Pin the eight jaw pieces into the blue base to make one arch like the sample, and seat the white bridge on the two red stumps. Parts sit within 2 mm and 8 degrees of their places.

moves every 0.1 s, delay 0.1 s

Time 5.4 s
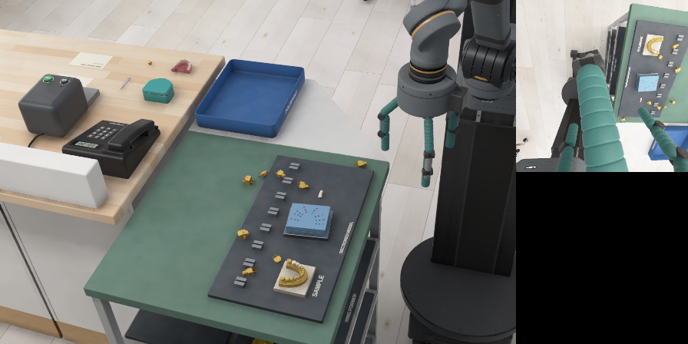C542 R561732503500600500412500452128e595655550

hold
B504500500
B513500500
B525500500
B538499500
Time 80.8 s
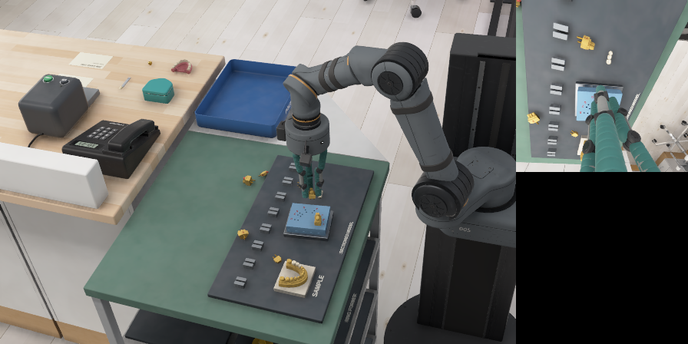C542 R508798554501600494578503563020e553700532

R502509489499496500500
R500506499
hold
hold
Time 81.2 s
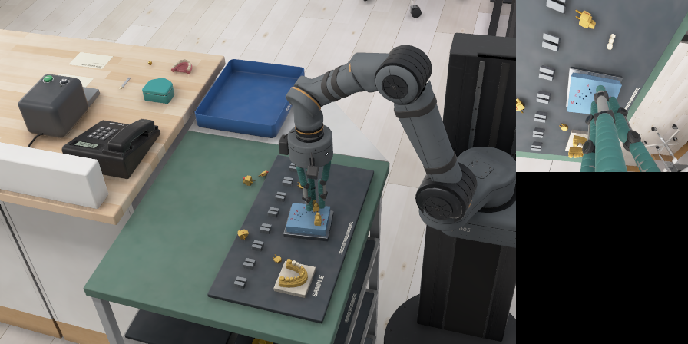C542 R509801548501600493574504567020e555700528

hold
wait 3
R501500499
R501501498
R501501496
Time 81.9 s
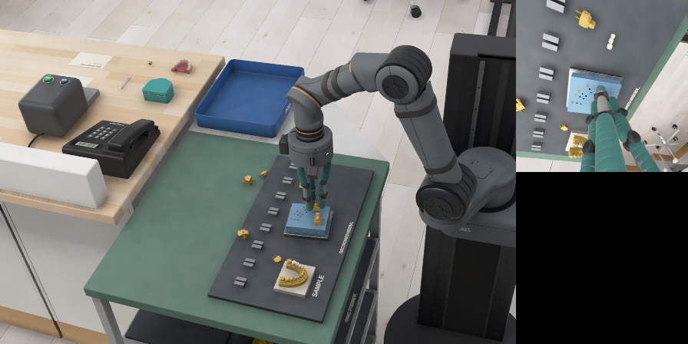C542 R509801548501600493574504567020e555700528

R501501496499500499500
R501501497
R500502499
R500502500
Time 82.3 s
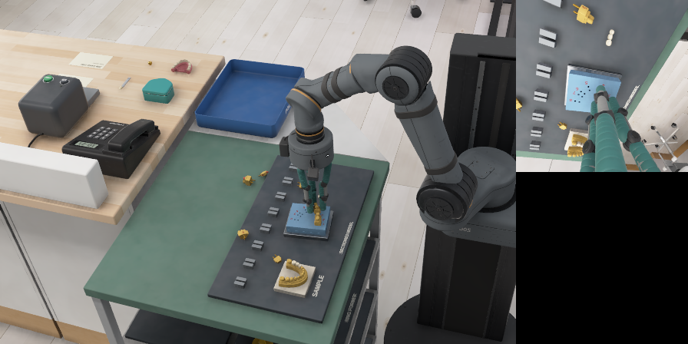C542 R510801547502600492574504567020e555700528

R500502500
R500503500
R500503500501500501500
R500503500502500501500
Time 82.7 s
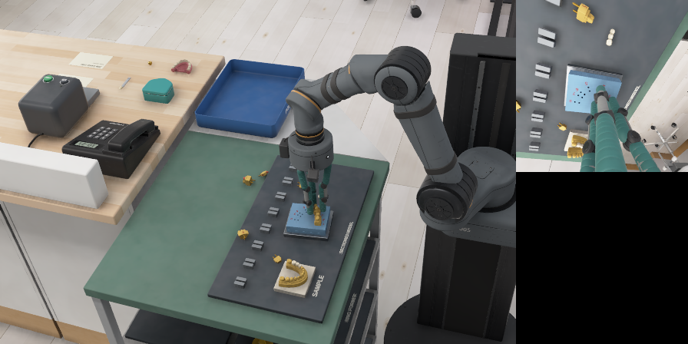C542 R510802547502600492574504567020e554700528

R500504499503500501500
R500505499504500501500
R500504499504500501500
R500502499
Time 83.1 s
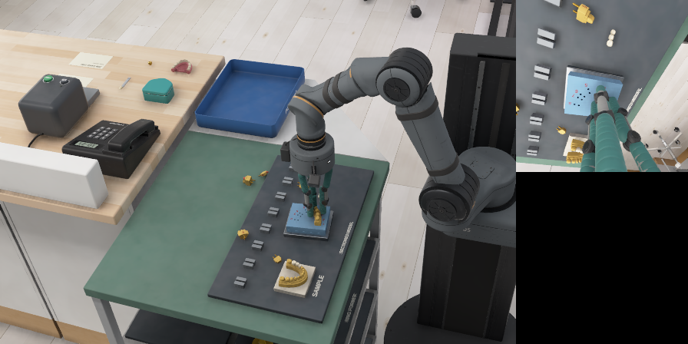C542 R510804546500600496574502567020e555700527

hold
hold
R500500500500500500510
R500500500500500500506
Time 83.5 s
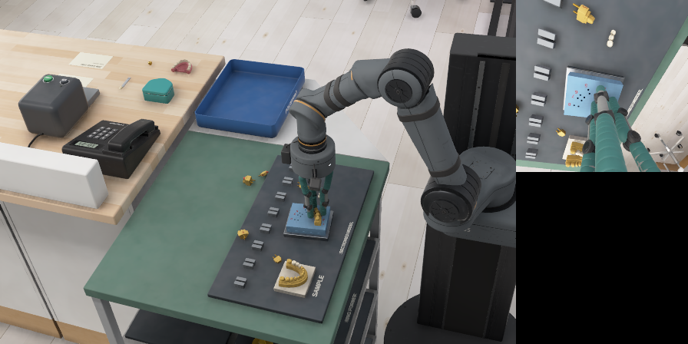C542 R510805546500600498574501567020e555700526

hold
hold
R500499500
R500492500
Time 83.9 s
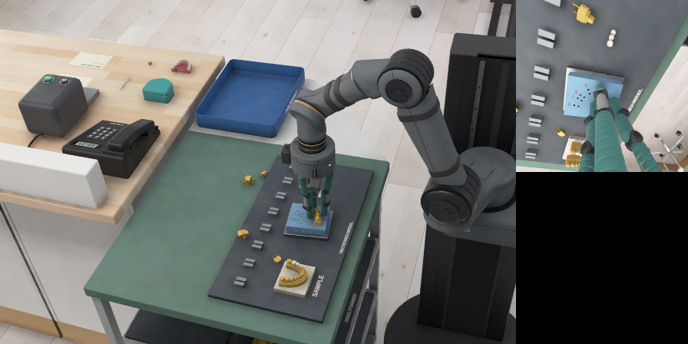C542 R510805546500600498574501567026e555700526

R499483500500501500500
R495475500500507500500
R488472499499516499500
R478484498498528498500
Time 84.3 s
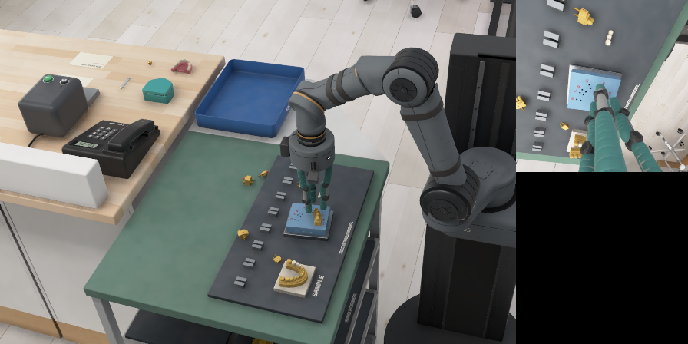C542 R509798546499600498577501564026e558699525

R469498498498538498514
R466505497498542497500
R467506497498542497500
R467506497498542498500
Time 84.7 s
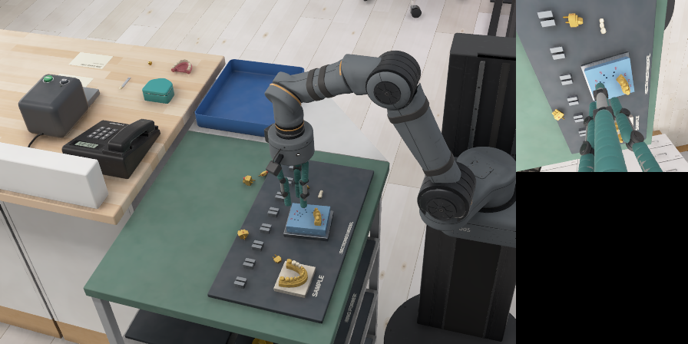C542 R497794545502600496598499517032e548702528

R466506497498542498500
R466507497498542497500
R467507497499542496500
R467506497499542496500
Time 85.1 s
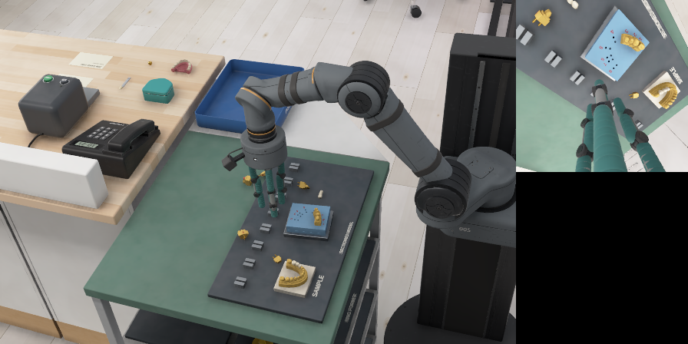C542 R482797544503600491589493455040e534710532

R467507497499541496500
R468511497499539496500
R472514497500535496500
R483514497500522498500
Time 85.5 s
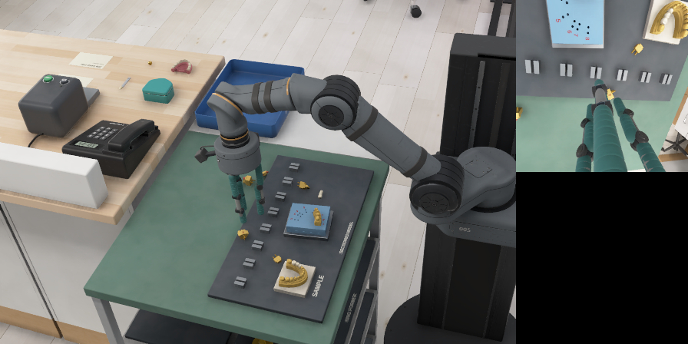C542 R468800543505599488545487412040e521720536

R494512497
R500507499
hold
hold
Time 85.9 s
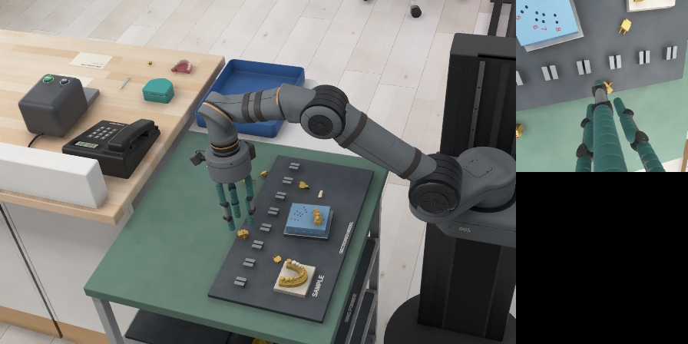C542 R464805542505599487527486405040e517725537

hold
R500504499
R500508498499500500500
R500514498
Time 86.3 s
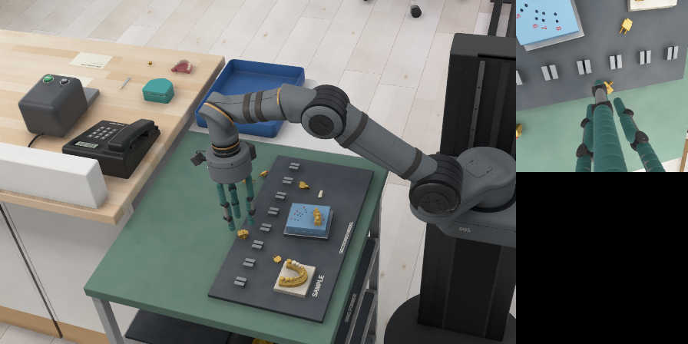C542 R464806542504599487527486405040e517725537

R500516499500499500500
R500512498500499500500
R500506499
R500502500
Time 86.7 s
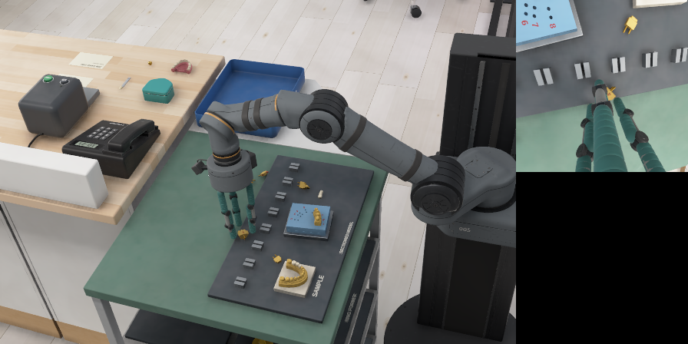C542 R464811541505599486528485405040e516728536

hold
hold
R500500500500500500494
hold
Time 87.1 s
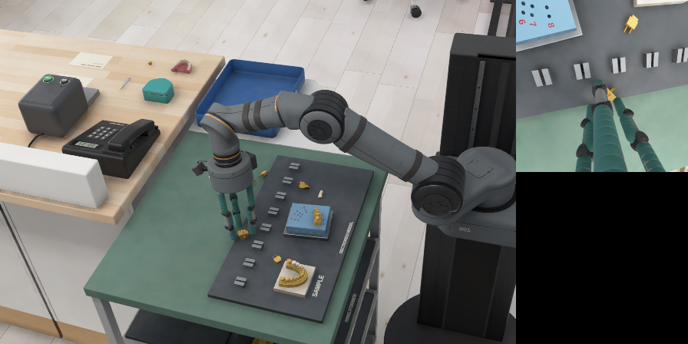C542 R464812541505599486528485405040e516728536

R500501500
hold
hold
R500500500500500500493
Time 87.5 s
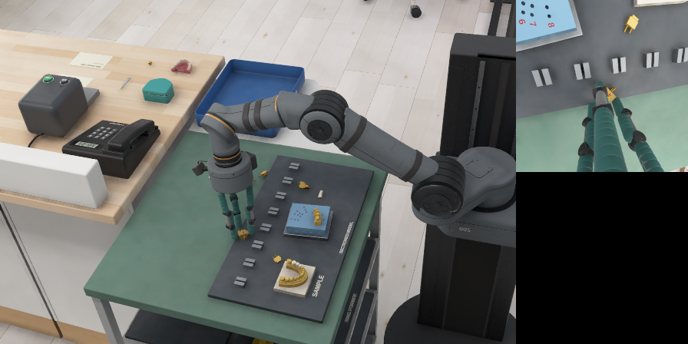C542 R464812541505599486528485405034e516728536

hold
hold
hold
R500497500500500500494
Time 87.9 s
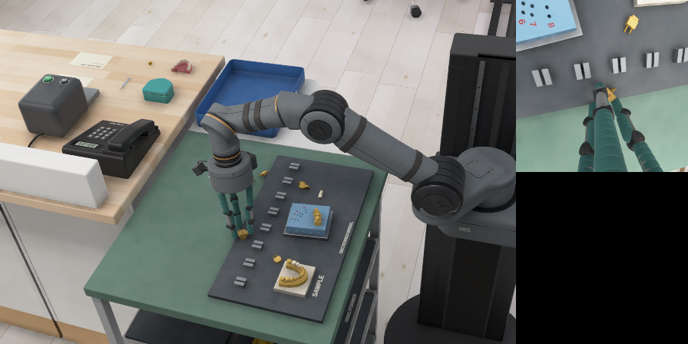C542 R464812541505599486528485405030e516728536

R500492500
R500488500
R500488500
R500491500500500499504
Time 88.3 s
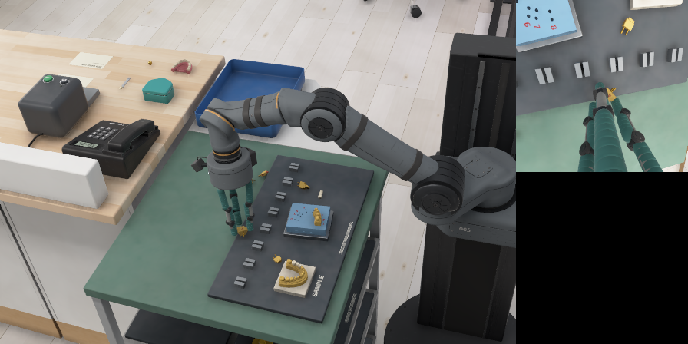C542 R464808541504599486528485405030e517726536

hold
R500499500
hold
hold
R504497505498497506500
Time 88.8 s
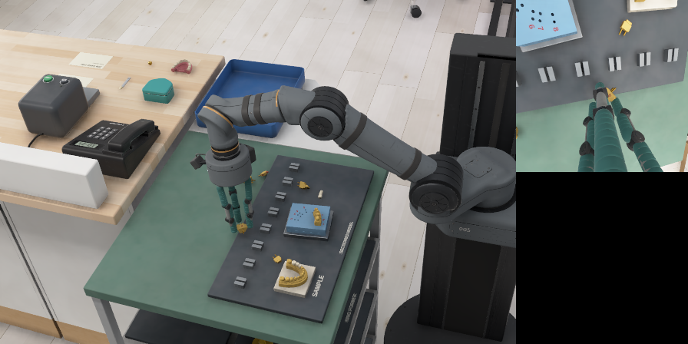C542 R464806541505599486528485405030e517726536

R508494512496492513500
R514493518496487521500
R518495523496484526500
R519496525498484528500e550477510
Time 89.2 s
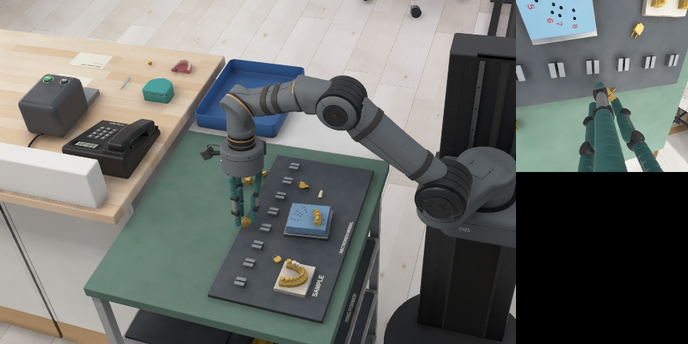C542 R467805546488598481541488410030e529719537

R518496526501486529500e545482510
R518497526503487528500
R518497525508488527500
R517497524513491527500
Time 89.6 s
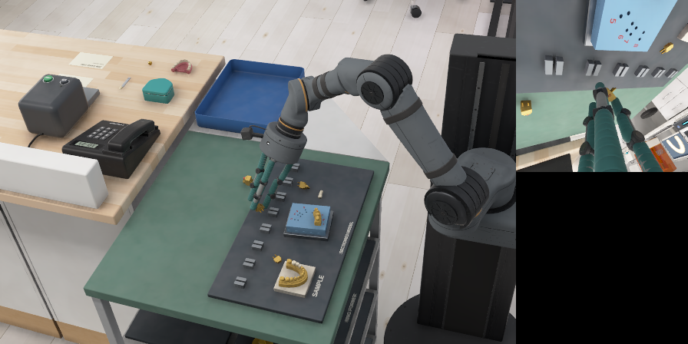C542 R476803557452584475561512422030e550712541

R517497523516495525500
R515498521518498521500
R512498518519501516500
R511499516519502514500e523503498
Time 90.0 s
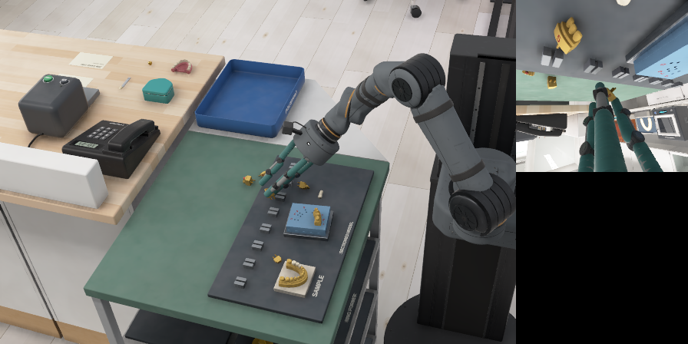C542 R483802566426566487556551435030e566714542

R511499515519503513500e512500501
R510498515521505512500e502499501
R509499516522507512500e497503503
R510499516524508511500e492512506
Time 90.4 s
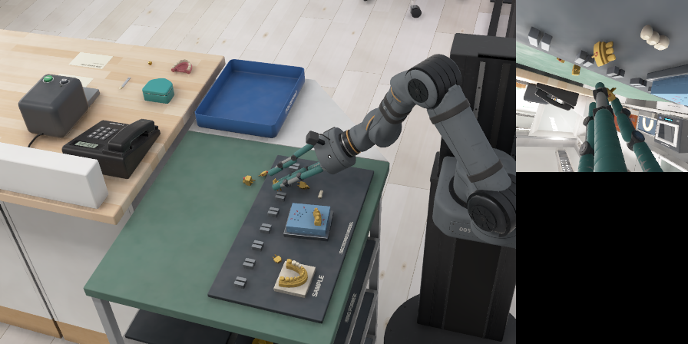C542 R488802573414550509541578452030e572715542

R512499520528510511500e486522509
R512500522530512511500e479532510
R510504517522510507500e481532508
R504508508510505504500
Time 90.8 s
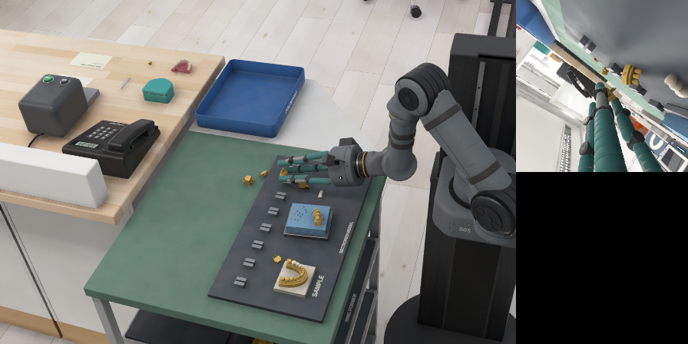C542 R494802581411527537522596483030e566723546

R500506502503502502500
hold
hold
hold
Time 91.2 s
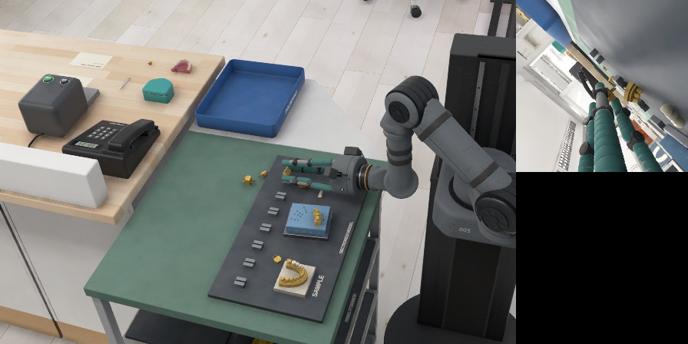C542 R495804583413520544518598491030e563730547

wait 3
R500500500
R500502500500501500500
R500503500e494503502
R500503500501501500500e491503504
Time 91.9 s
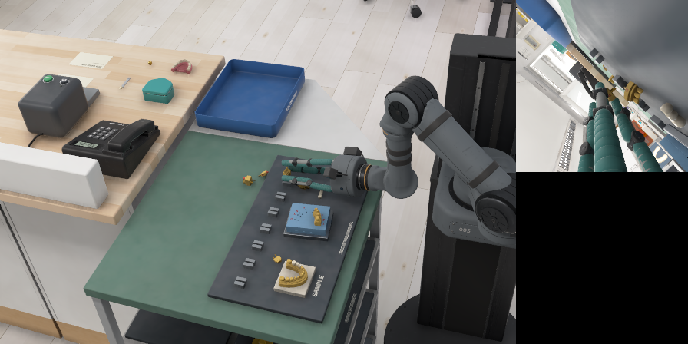C542 R495804583413521545518598491030e563730547

R499504501
R499504500500500500500
R501503500
R501504500
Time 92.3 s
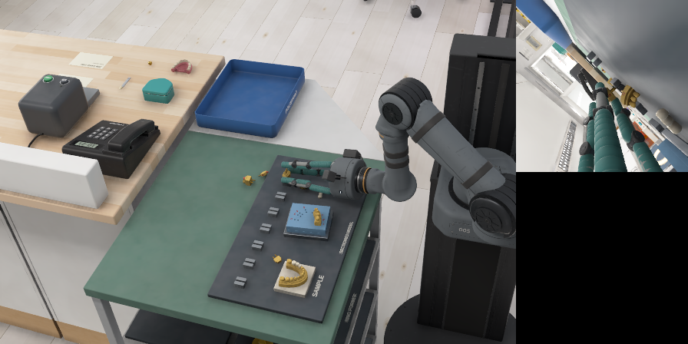C542 R495806583413520546518598491030e560732548

R500504500
R500504500
R500503500e495504506
hold
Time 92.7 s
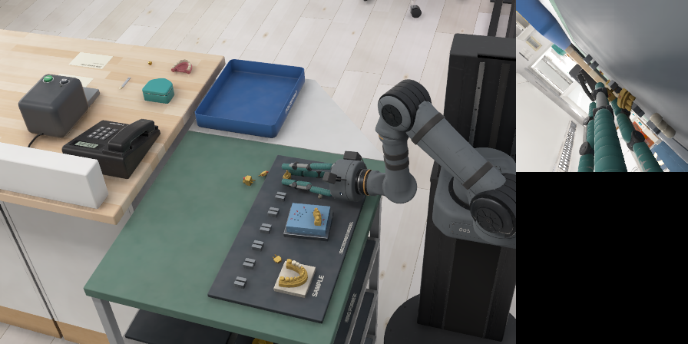C542 R495807583413520546518598491030e560734549

hold
hold
hold
hold
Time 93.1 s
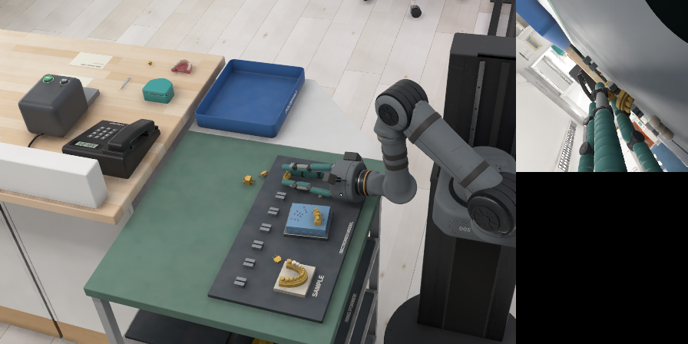C542 R495808583413520546518598491030e559734550

R500500500500500500510
R500500500500500500507
hold
hold
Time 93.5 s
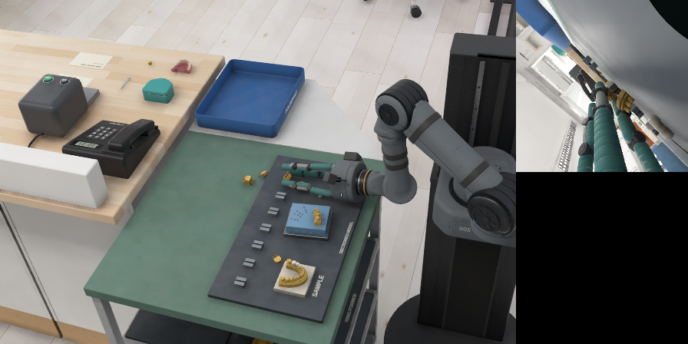C542 R495808583413520546518598491036e559734550

hold
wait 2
R500494500
R500486500
R499483500497493494500
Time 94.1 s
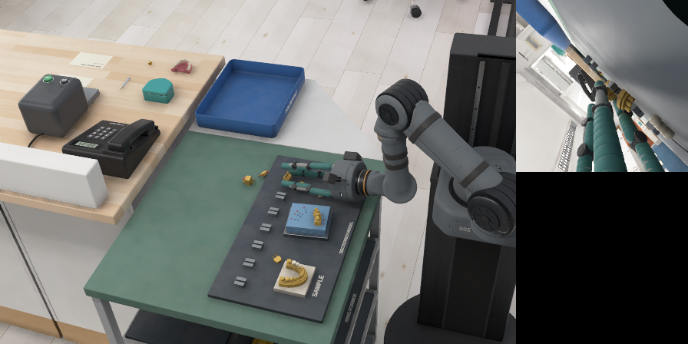C542 R495807583413520546518598491037e559733550

R499485502493485486500
R501490504491481482500
R503497504491479480500
R503500504492479479490
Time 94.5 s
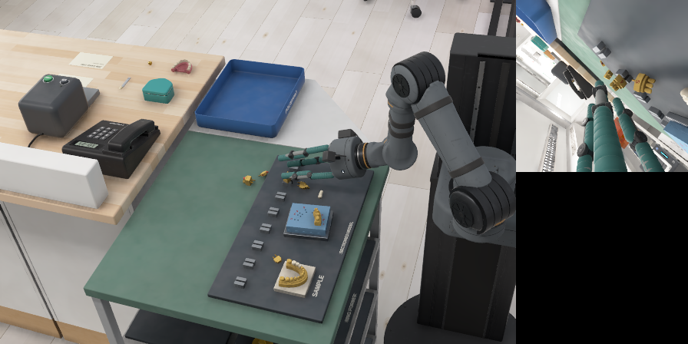C542 R494800583411538527536593488037e567715551

R502501506494480477500e486480507
R502502506495480476500e477485512
R501503506497481473500
R502502504501484468500
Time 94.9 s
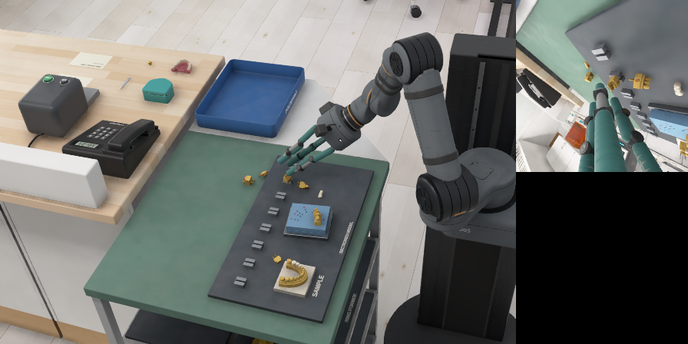C542 R495800584425567496567574495027e564706553

R500502503506487466500
R498502503510490465500
R497502503513492467500
R498502502512494473500
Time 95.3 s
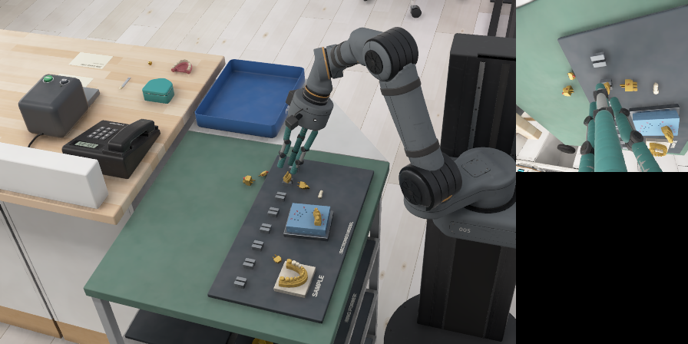C542 R495801585469595489594532514027e550704553

R498503501508496480500
R499503501504498490500
hold
R501500499500500500500
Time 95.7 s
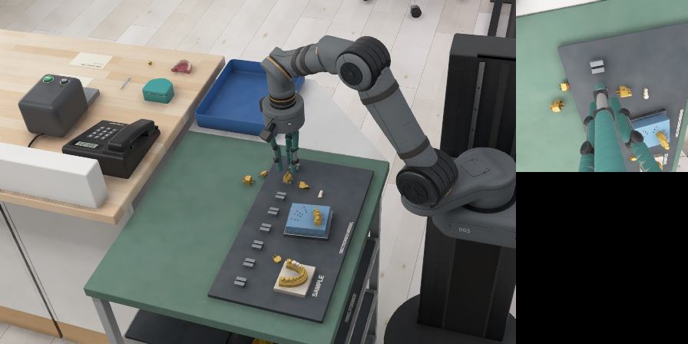C542 R494802586500600500597500523027e538708553

hold
R499500500
R500501500
R500504500
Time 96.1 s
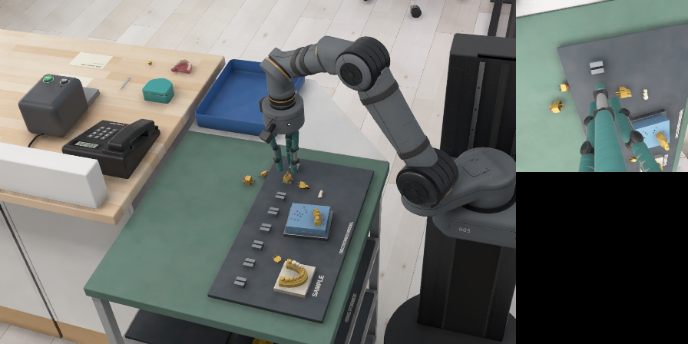C542 R494802586500600500597500523027e538708553

R500509500
R500514500
R500516500
R500511500
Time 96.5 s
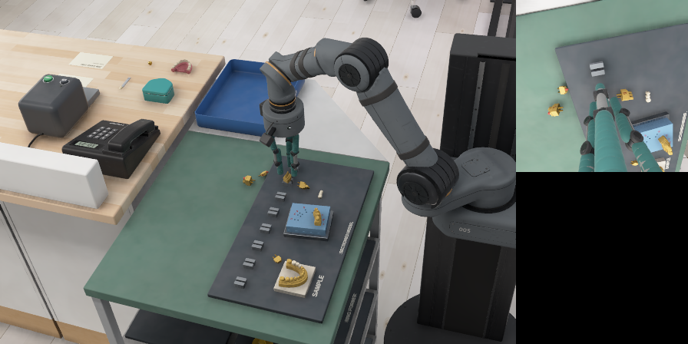C542 R494806586500600500597500523027e537709553

R500506500
hold
hold
R499500500500500500490
